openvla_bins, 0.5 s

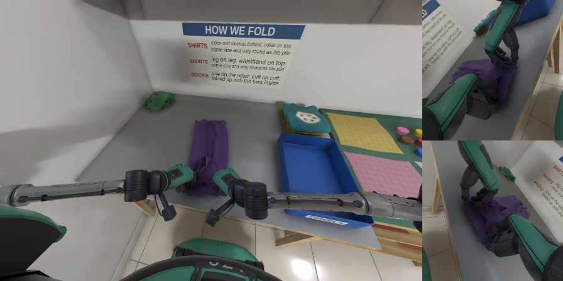R 33 182 520, -1 60 80, -49 -70 52, 8, tips 16 37 125, 21 60 126, 4 59 126, -12 52 122, -28 54 109. L -84 174 529, 7 61 79, -71 59 -39, 10, tips 15 -32 125, 21 -57 126, 4 -58 125, -12 -50 121, -28 -54 110. Base. Head 9 43. Camera 529, -2 -65 -76

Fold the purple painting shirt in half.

128 128 128 128 128 128 0 129 142 122 128 121 125 128 125 126 128 131 128 128 131 128 128 128 128 128 128 128 0 128 121 129 128 133 127 128 128 128 128 129 128 128 129 128 128 128 128 128 128
